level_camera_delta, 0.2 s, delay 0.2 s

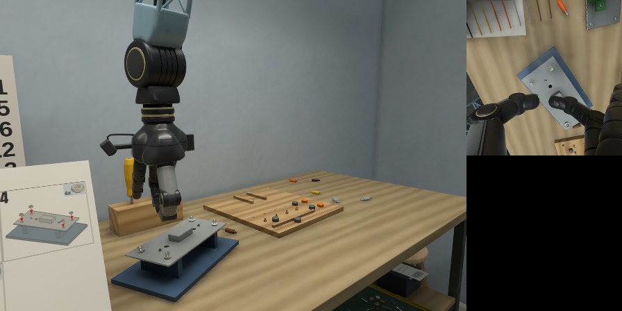R -139 217 618, -1 100 0, -41 -1 91, 15, tips 0 -20 158, 30 125 157, 0 18 160, -30 124 157. Camera 349, 0 17 99, 100 2 0

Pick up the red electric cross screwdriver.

R498490508500500500501t500500500i500500500m500500500r500500500
